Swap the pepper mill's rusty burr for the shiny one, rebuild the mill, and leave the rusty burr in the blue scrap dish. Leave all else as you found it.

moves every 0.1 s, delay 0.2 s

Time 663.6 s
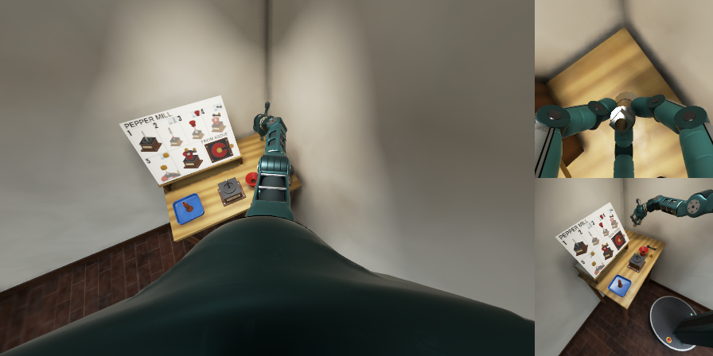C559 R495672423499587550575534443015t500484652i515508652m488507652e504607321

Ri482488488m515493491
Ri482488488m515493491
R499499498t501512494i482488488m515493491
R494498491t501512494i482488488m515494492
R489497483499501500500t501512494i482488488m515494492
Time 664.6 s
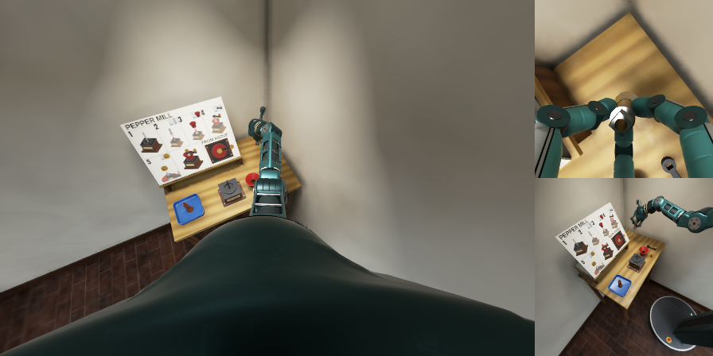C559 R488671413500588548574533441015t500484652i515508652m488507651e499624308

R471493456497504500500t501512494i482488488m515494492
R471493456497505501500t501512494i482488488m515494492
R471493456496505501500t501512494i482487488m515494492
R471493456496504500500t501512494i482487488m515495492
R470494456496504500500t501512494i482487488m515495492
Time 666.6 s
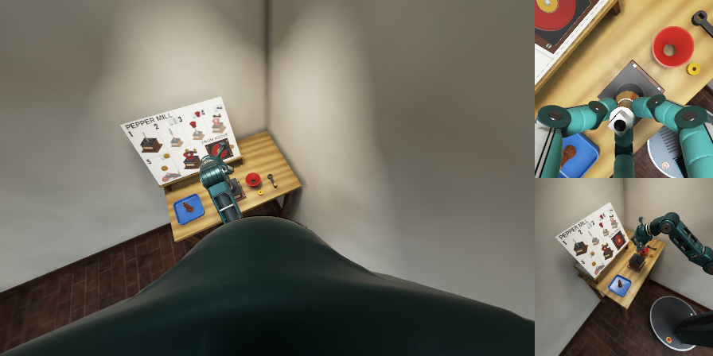C559 R451665355506593535562524425015t500484652i515508652m488507652e487644269

R499506500t501512494i482487488m514496493
R499506500t501512494i482487488m514496493
R500506499t501512494i482487488m514496493
R500505499t501512494i482487488m514496493
R500504500t501512494i482487488m514496493
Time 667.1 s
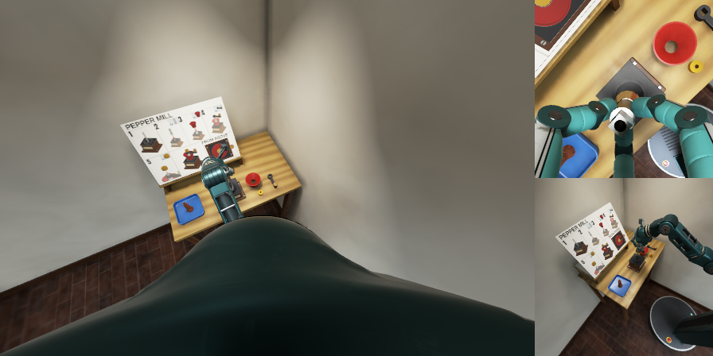C559 R451668354505594534562524425015t500484652i515508652m488507652e487644268

Rt501512494i482487488m514496493
Rt501512494i482487488m514496493
Rt501512494i482487488m514496493
Rt501512494i482487488m514496493
R500503500t501512494i482487488m514497493
R500511500500501500500t501512494i482487488m514497493
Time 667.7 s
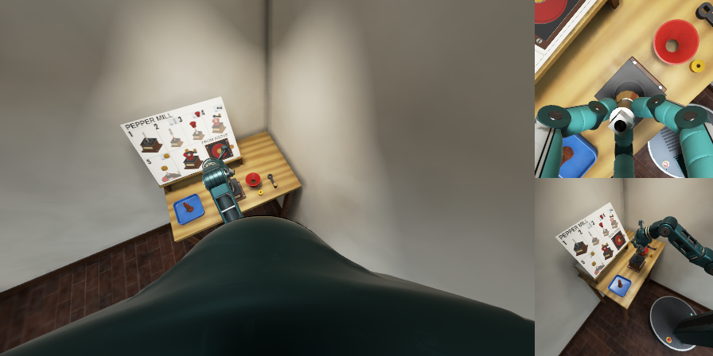C559 R451670354505594534562524425015t500484652i515508652m488507652e488645267

R500520500t501512494i482487488m514497493
R500526500500501500500t501512494i482487488m514497493
R500528499500502500500t501511494i482487488m514497493
R500528499t501511494i482487488m514497493
R500523500t501511494i482487487m514497493
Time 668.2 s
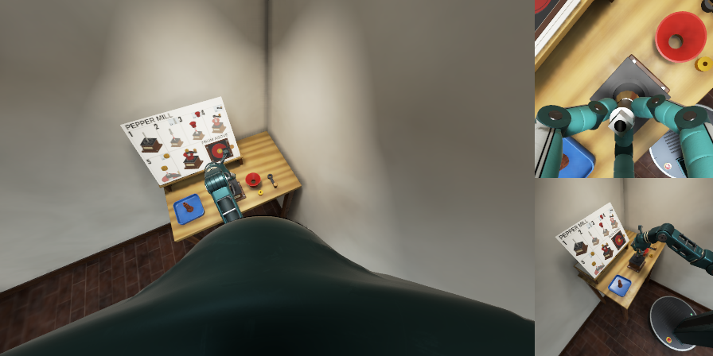C559 R451680354506594533560523424015t500484652i515508652m488507652e489645265

R500517500t501512495i482487488m514497494
R500511500t501512495i482487488m514497494
R500510499t501511495i482487488m514497494
R500507499t501512494i482487488m514497493
Rt501512494i482487488m514497493
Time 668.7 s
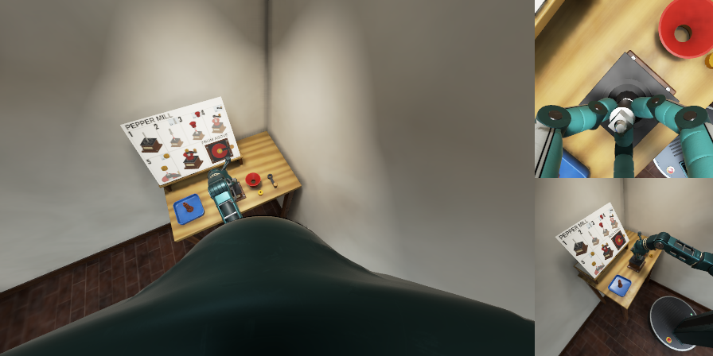C559 R451689354506594534560524423015t500484652i515508652m488507652e490646264

Rt501511494i482486488m514497493
R500501500t501511494i482486488m513498494
Rt501510495i484487489m512499495
Rt501505498i491493495m506499498
R500500500t500500501i499500500m501500500
Rt500499500i501500500m499500500
R500499500t500499500i501501500m499501500
R500492500t500498499i501501499m498501499
R500481501t500498500i502501500m497501500
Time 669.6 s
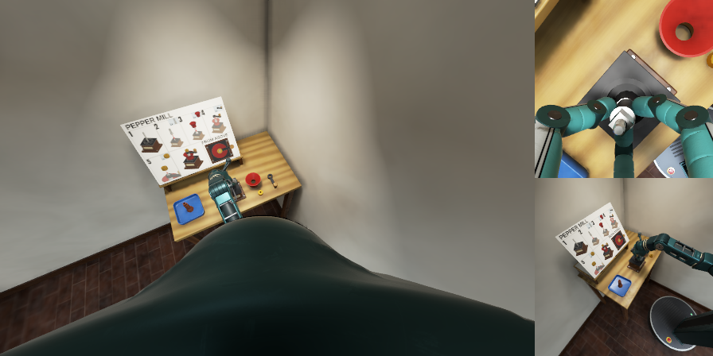C559 R451690354506594534560524423018t500482652i516509653m487508652e490646264

R500471501t500491500i507504500m491505500
R500466500t500486500i512507500m486508500
R501472501t500482500i515509500m483510500
R503483502499500500500t500482500i516509500m483510500
R511498507497500500500t500482500i517510500m483510500
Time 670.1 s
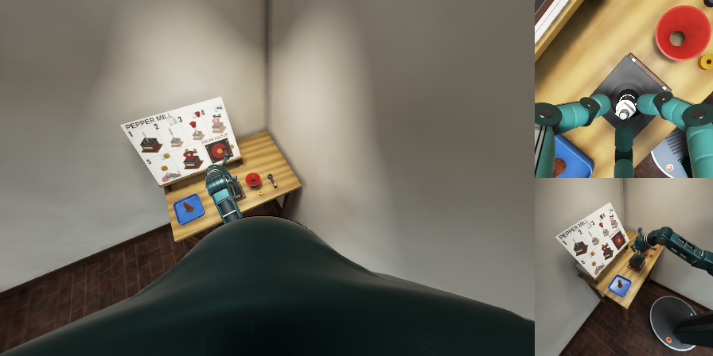C559 R451679354506594534560524423034t500474652i522513652m479512652e489645265

R521510513494499501500t500482500i517510500m483510500
R531519519490498502500t500488500i511507500
R538525523486497502500
R542528525484497502500
R542529525484497502500
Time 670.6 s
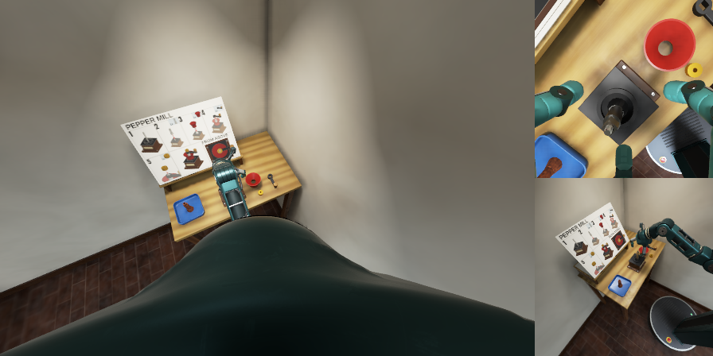C559 R461681360504597524561517422091t500446652i547527652m454527652e490643274

R536525522487498502500
R528519517491498501500
R518512510495499501500
hold
R502501500
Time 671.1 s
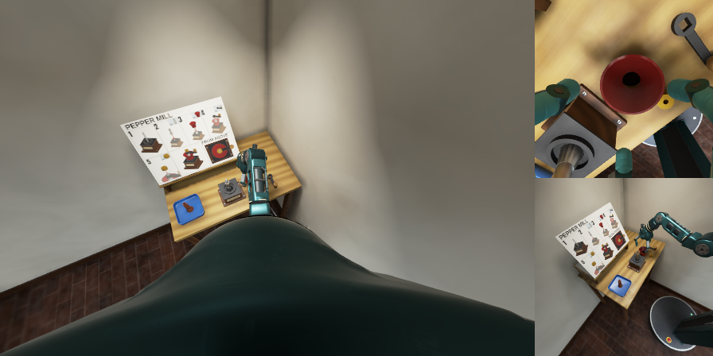C559 R478693369500600501564501423093t500445652i547527652m452528652e494637289

hold
hold
R500509500
R500519500501500499500
R499527500
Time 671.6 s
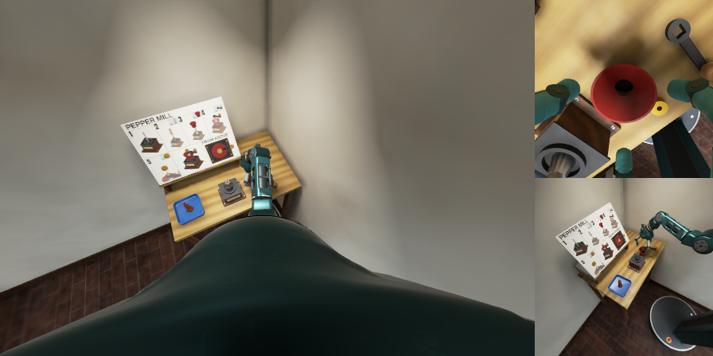C559 R480694371499600500564500423093t500445652i547527652m452528652e495636291

R499530500
R500529500
R500525500
R500518500
R500512500
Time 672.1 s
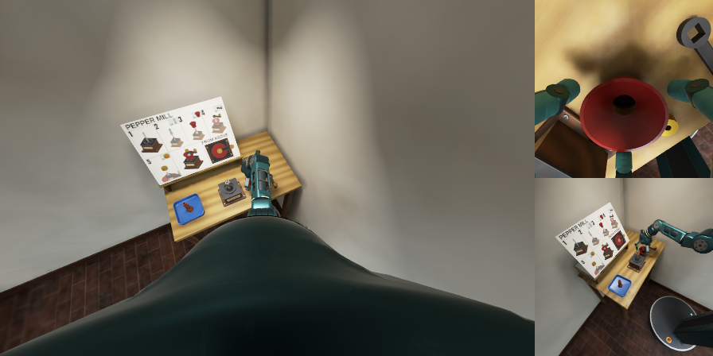C559 R480707370500600500564500423093t500445652i547527652m452528652e495636292

R500506500
hold
R500500500
hold
Rt500503500i498499500m503498500
Rt500505500i496497500m505497500
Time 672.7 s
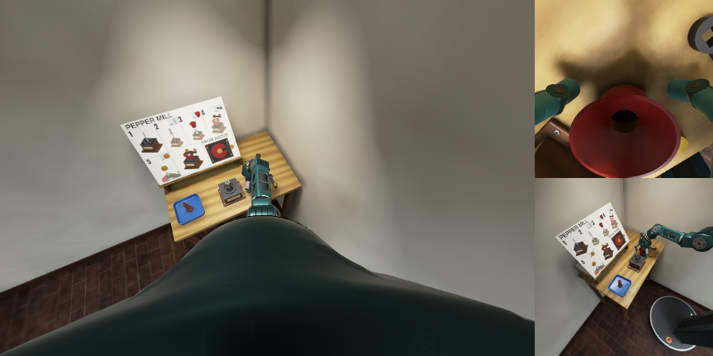C559 R480713371500600501564500423093t500445652i547527652m452528652e495635294

Rt500505500
Rt500505500i496497500m505497500
Rt500505500i496497500m504497500
Rt500505500i496498500m504498500
Rt500505500i496498500m504498500
Rt500505500i496498500m504498500
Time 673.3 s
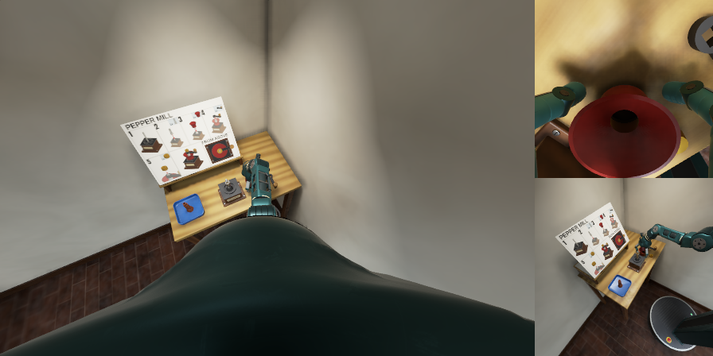C559 R480713371500600501564500423080t500452652i542524652m458524652e495635294

Rt500505500i496498500m504498500
Rt500505500i496498500m504498500
Rt500505500i496497500m504498500
Rt500505500i496497500m504498500
Rt500505500i496497500m504498500
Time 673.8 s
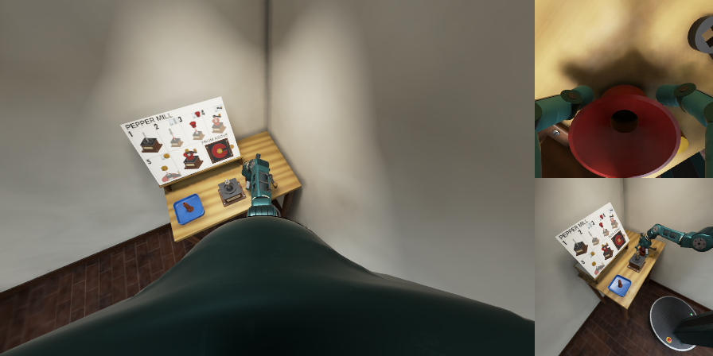C559 R480713371500600501564500423066t500460652i537521653m464521652e495635294

Rt500505500i496497500m504498500
Rt500505500i496497500m504498500
Rt500502500i496497500m504498500
Rt500499500i496497500m504498500
Rt500501500i499499500m501500500
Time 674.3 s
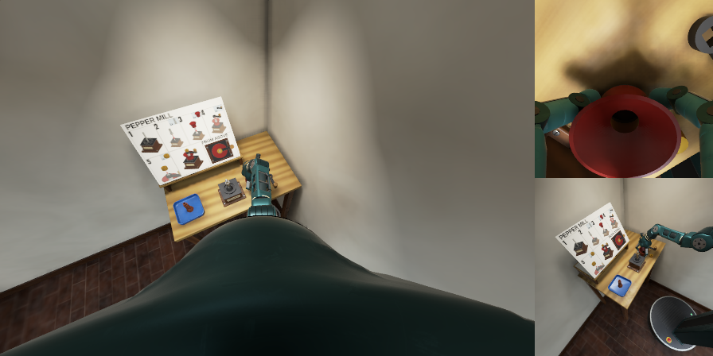C559 R480713371500600501564500423054t500466652i531518653m469518652e495635294

Rt500507498i493496497m506496498
Rt500512497i486492495m513493496
R500498500t500515495i482490493m517490493
R500488500500499500500
R500475500500497500500
R497460499500495500500m516491494
R493451496500492500500
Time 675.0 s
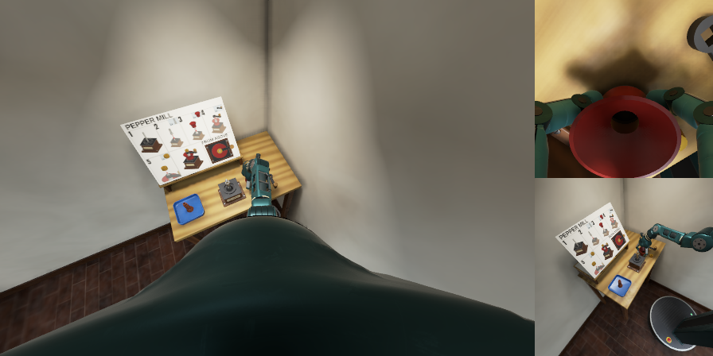C559 R480710370500600501565500424049t500468652i529517652m471517652e495635292

R488448493499489500500
R483450490499488500500
R475453488499488500500
R469458484499487500500
R464464481499487500500
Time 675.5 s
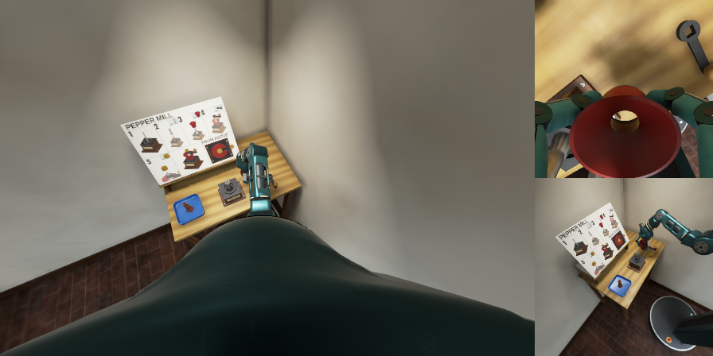C559 R476688368500600501575501434049t500468652i529517652m471517652e494637290

R461471479499488500500
R461479480499490500500
R466488483499493501500
R478497488500496501500
R489503494
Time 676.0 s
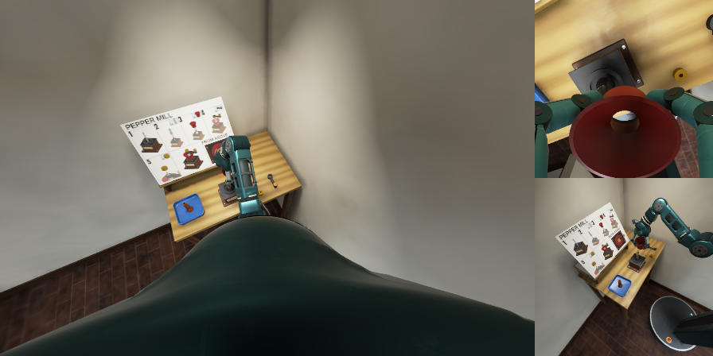C559 R458671359500600500587500451049t500468652i529517652m471517652e488636290

R497503498
R499501500499500500500i483492494
hold
Ri483492494m517492494
Ri483492494m517492494
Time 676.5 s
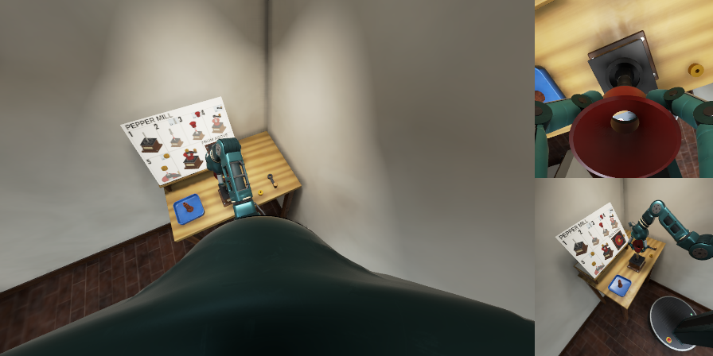C559 R451671355500600500589500455049t500468652i529517652m471517652e485637288

R500501500501500500500i483492494m517492494
R500503500502500500500i483492494m517492494
R500506499i483492494m517492494
R500508499i483492494m517492494
R500510500i483492494m517492494
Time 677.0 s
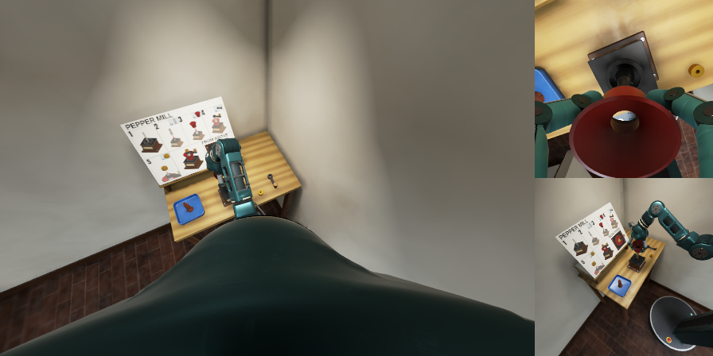C559 R451672356500600501589501455049t500468652i529517652m471517652e486637287

R500513500i483492494m517492494
R500520500i483492494m517492494
R500527500i483492494m517492494
R500531500i483493494m517492494
R500531499i483493494m517492494
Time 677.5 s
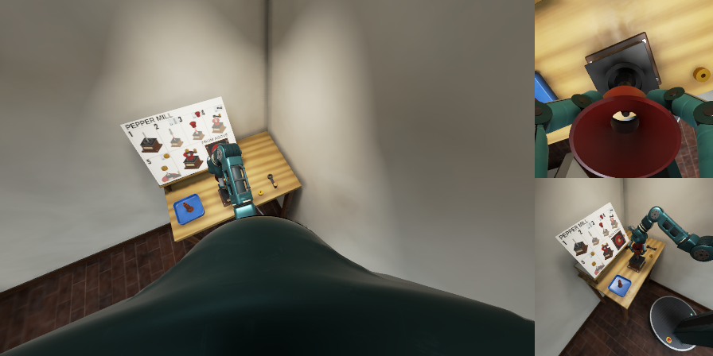C559 R451679355500600501589500455049t500468652i529517652m471517652e486638286

R500526499i483493494m517492494
R500519500i483493494m517492494
R500513500i483493494m517492494
R501510500i483493494m517492494
R500505500i483493494m517492494
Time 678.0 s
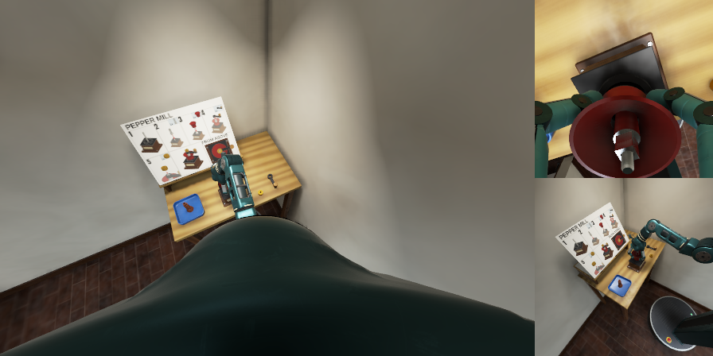C559 R451693355500600501589500455049t500468652i529517652m471517652e487639284

R500501500i483493494m517492494
Ri483493494m517492494
Ri483493494m517493494
R500501500t500510497i487495496m513494496
Rt500503499i495498499m505498499
Rt500499500i501500500m499500500
Rt500499500i501501500
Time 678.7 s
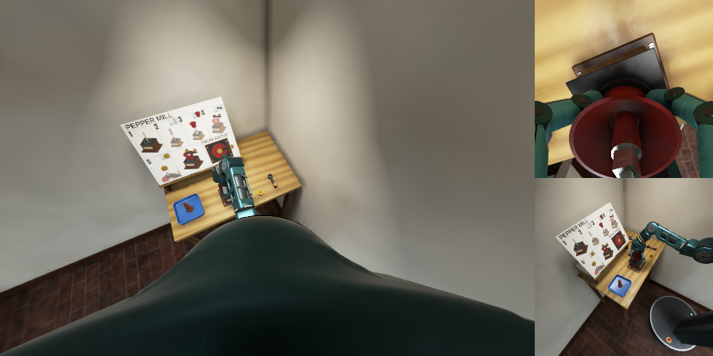C559 R451696355500600501589501455049t500468652i529517652m471517652e487639284

Rt500498500i502501500m498501500
Rt500498500i502501500m498501500
Rt500494500i505503500m495503500
Rt500489500i509505500m491505500
Rt500484500i513507500m487508500
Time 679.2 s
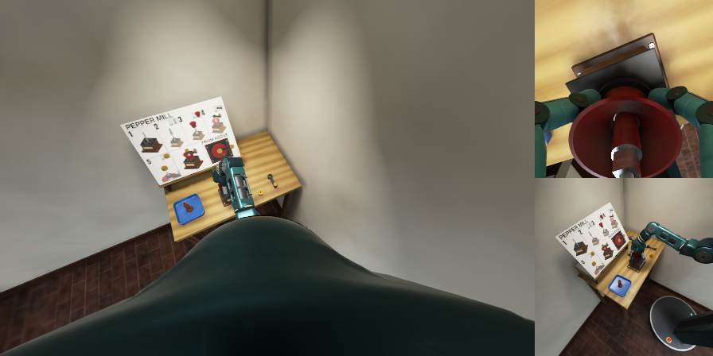C559 R451696355500600501589501455055t500465652i532518652m468518652e487639284

Rt500484500i513507500m487508500
hold
Rt500495500
hold
hold
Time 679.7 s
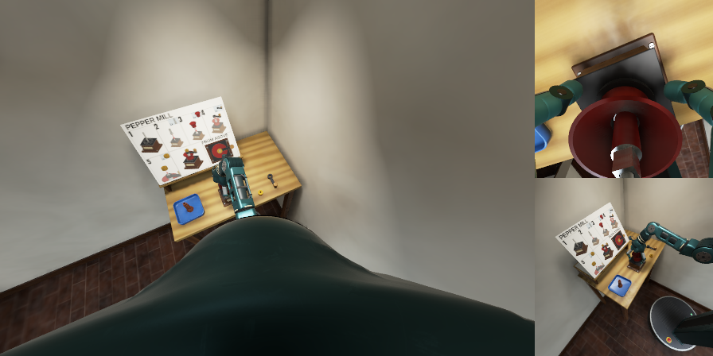C559 R451696355500600501589501455090t500446652i546526653m454527652e487639284

R500499500
R500498500
R500494500
R500485500
R500475500
R500470500
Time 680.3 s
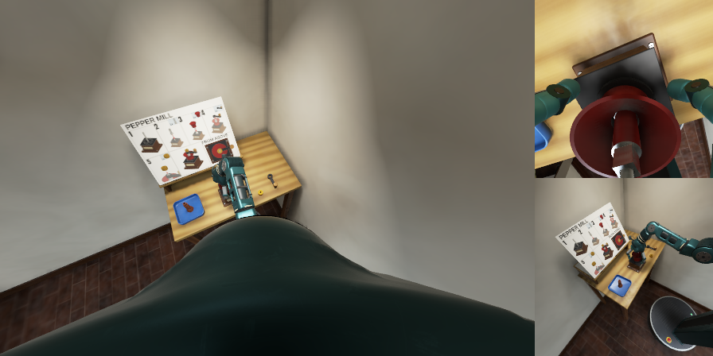C559 R451694355500600501589501454093t500445652i547527653m452528652e487639284

R500469500
R500470500
R500472500
R500482500
hold
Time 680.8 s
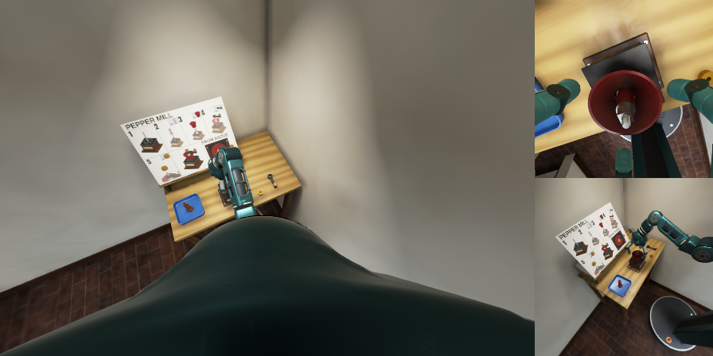C559 R451680355500600502589501455093t500445652i547527653m452528652e486638285

hold
hold
R507500504500502500500t500506500i495497500m505497500
R515501508500505500500t500511500i490494500m510494500
R526506513500509500500t500512500i490494500m511494500
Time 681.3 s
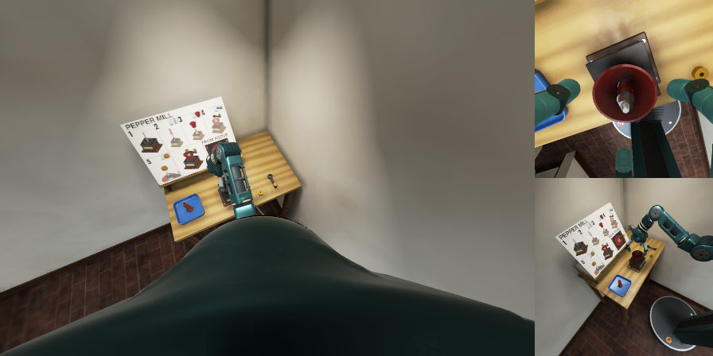C559 R451676355500600501589501455093t500445652i547527653m452528652e486638286

R534512517500513500500t500512500i490494500m510494500
R538517518500517500500t500512500i490494500m510494500
R537518518500518500500t500512500i489494500m510494500
R535517517500518500500t500505500i491495500m510494500
R532516517500518500500t500505500i495497500m504498500
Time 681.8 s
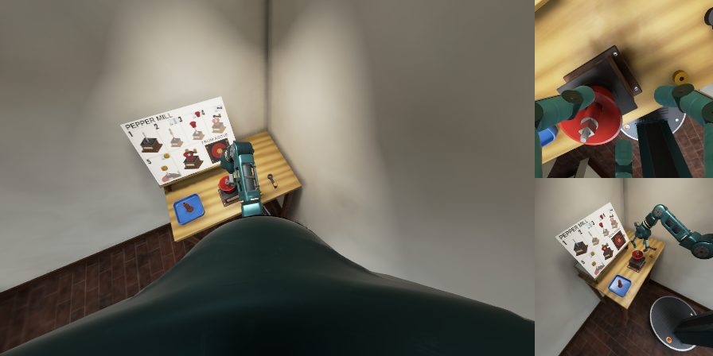C559 R467681363500600501577501436059t500463653i533519653m467519652e491638288

R532517517500519500500t500501500i499500500
R532517517500519500500t500506498i495497498m504498498
R533517517500518500500t500502500i499499500m502499500
R534518518500518499500t500504499i494497498m505497499
R536520518500518499500t500508498i490494496m510494497
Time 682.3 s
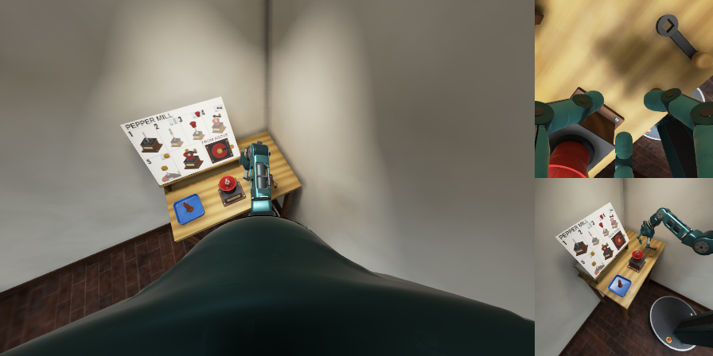C559 R484690372499600500552500414042t500471652i525514652m474515652e496636292

R537519519501517500500t500499501i501501501m499500501
R531517515501513500500t500497501
R523512511501509499500
R512506506
R504502502
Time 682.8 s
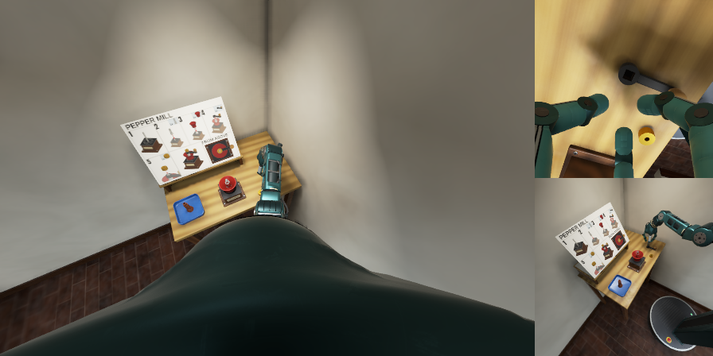C559 R500699380499600500527500404036t500473652i522513652m477513652e501632298

R500500500500500500500
hold
hold
R499511500500498500500
R499523501500496500500
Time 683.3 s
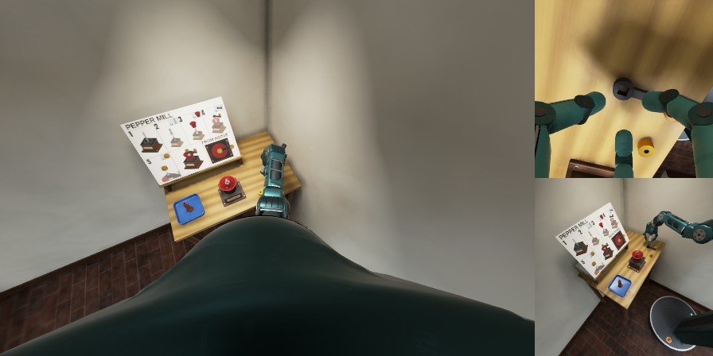C559 R504700382500600500524500403041t500471652i525514653m475515653e502631300

R499530501500496500500
R499529502501497500500
R499524501501498500500
R500515500
R501507499
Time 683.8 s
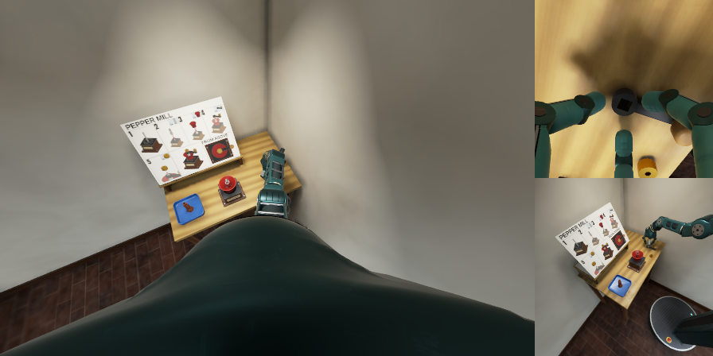C559 R503711382500600500529500404041t500471652i525515653m475515653e503626305

hold
hold
hold
Rt500502500i497498500m503498500
Rt500505500i495497500m505497500
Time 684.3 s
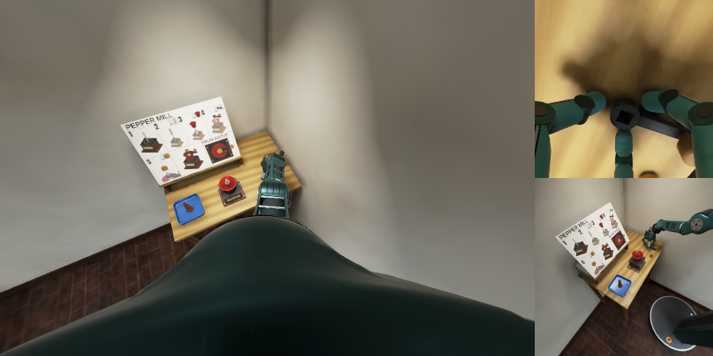C559 R503715382500600500529500404041t500471652i525514653m475515653e503623309

hold
Rt500505500i495497500m505497500
Rt500505500i495497500m505497500
Rt500505500i495497500m505497500
Rt500505500i495497500m505497500
Rt500502499i495497498m504497498
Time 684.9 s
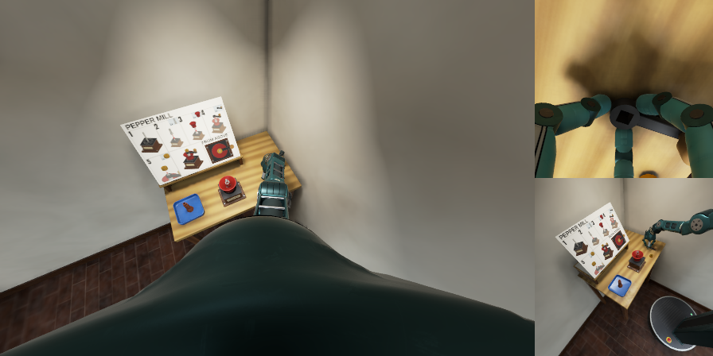C559 R503715382500600500529500404028t500478652i519511653m481511653e503623308

Rt500508496i488493493m512493493
Rt500514493i481489488m519489488
R499500500t500516492i479488487m521488487
R498492500500499500500m520488488
R496482498500496500500
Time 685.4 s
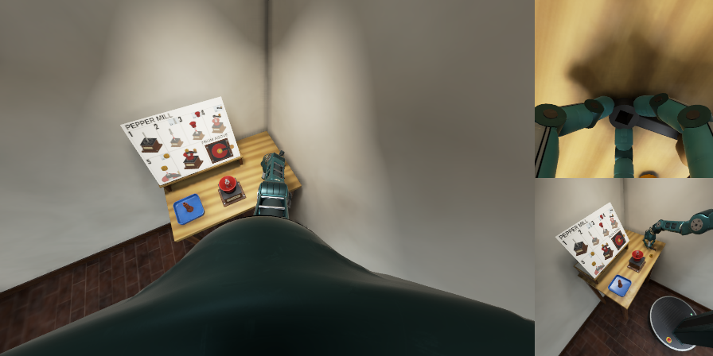C559 R503715382500600500529500404022t500480652i517510652m483510652e503624308

R489475494500490500500
R481474489500485500500
R477475488500481500500
R478477489500480500500
R479480490499480500500
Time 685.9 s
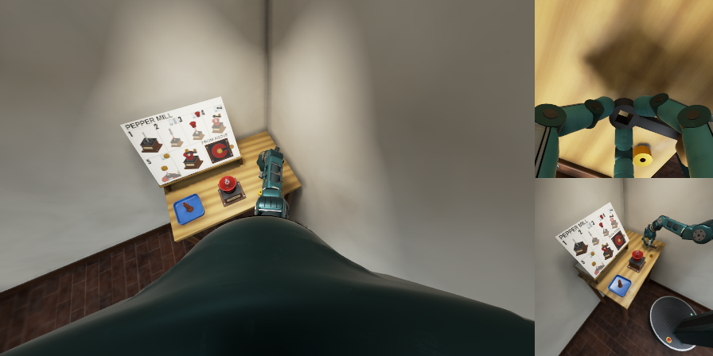C559 R497705379500600501544501410022t500481652i517510652m483510652e501631300

R480481490499480500500
R481482490499480501500
R481483490499480501500
R481484491500480500500
R481484491500480500500
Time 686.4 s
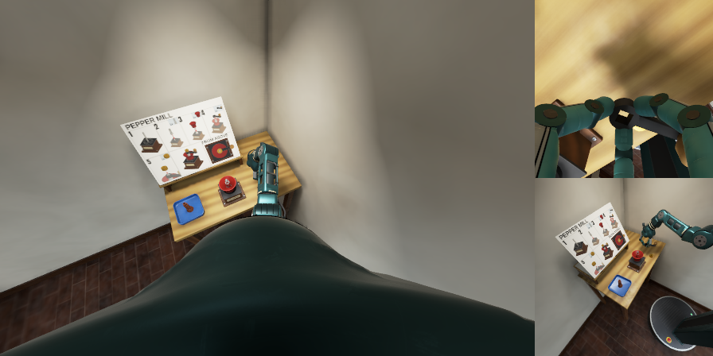C559 R487695373500600500573500432022t500481652i517510652m483510652e499634295

R481484491499480500500
R481484491499480500500
R482485490500480500500
R482485490500480501500
R481485490499480501500
